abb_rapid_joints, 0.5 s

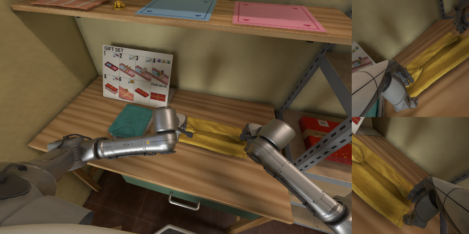R joints 25 36 -44 118 17 -85 54, 576 -171 63, -6 -1 -100, 99 8 -6, 40, tips 14 23 134, 25 79 136, 6 78 135, -11 79 131. L joints 29 37 -56 126 13 -90 67, 531 120 81, -3 0 -100, -100 8 3, 40, tips 14 -23 134, 25 -79 136, 6 -79 135, -11 -79 131. Torso joints 776. Base. Head 16 49. Camera 129 22 672, 63 18 -75, 28 -96 0
T_ROB_R: MoveAbsJ [24.8,36.2,-44.4,118.0,17.1,-84.6,54.1], vmax, fine, tool0;
T_ROB_R: g_MoveTo 39.8;
T_ROB_R: Set_thumb [14.0,22.7,134.1];
T_ROB_R: Set_index [24.7,78.8,135.6];
T_ROB_R: Set_middle [6.4,78.5,134.9];
T_ROB_R: Set_ring [-11.2,79.5,131.4];
T_ROB_L: MoveAbsJ [28.9,37.2,-55.7,125.9,12.9,-90.3,66.5], vmax, fine, tool0;
T_ROB_L: g_MoveTo 39.5;
T_ROB_L: Set_thumb [14.1,-23.1,134.1];
T_ROB_L: Set_index [24.8,-78.9,135.5];
T_ROB_L: Set_middle [6.5,-78.8,135.4];
T_ROB_L: Set_ring [-11.2,-79.0,131.4];
Set_torso [775.9];
Set_base [0.0,0.0,0.0];
Set_head [16.0,48.6];

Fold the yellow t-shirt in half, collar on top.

T_ROB_R: MoveAbsJ [25.7,42.4,-44.2,119.9,28.7,-74.0,39.2], vmax, fine, tool0;
T_ROB_R: g_MoveTo 39.7;
T_ROB_R: Set_thumb [13.8,22.8,134.1];
T_ROB_R: Set_index [24.7,79.0,135.7];
T_ROB_R: Set_middle [6.3,78.3,135.1];
T_ROB_L: MoveAbsJ [38.7,34.3,-56.3,120.2,24.7,-82.2,52.7], vmax, fine, tool0;
T_ROB_L: Set_thumb [13.8,-22.7,134.4];
T_ROB_L: Set_middle [6.7,-79.0,135.4];
T_ROB_L: Set_ring [-11.1,-78.7,131.4];
Set_base [-0.1,0.1,0.0];
